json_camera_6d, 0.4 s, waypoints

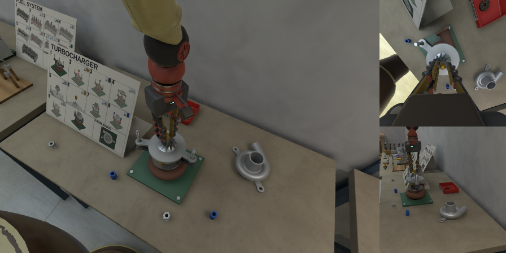R -66 21 568, -9 62 78, 80 -43 43, 24. Base. Camera 672, 9 -62 -78
{"arm": {"position": [-0.066, 0.021, 0.568], "rotation": [-0.598, -0.658, 0.457, 0.796, -0.426, 0.430], "gripper": 0.024}, "base": [0.000, 0.000, 0.000]}

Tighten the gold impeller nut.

{"arm": {"position": [-0.067, 0.020, 0.569], "rotation": [-0.994, -0.112, -0.018, 0.076, -0.777, 0.625], "gripper": 0.024}, "base": [0.000, 0.000, 0.000]}
